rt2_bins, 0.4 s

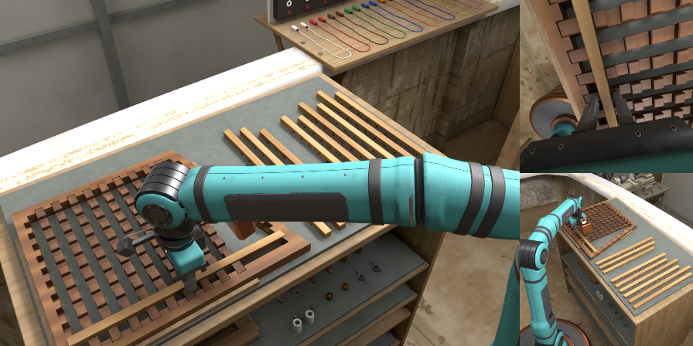R 397 545 48, 0 1 -100, 97 25 0, 28. Camera -142 564 788, 70 -22 -67, -32 -95 -2

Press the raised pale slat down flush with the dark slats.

0 125 127 138 128 128 128 190
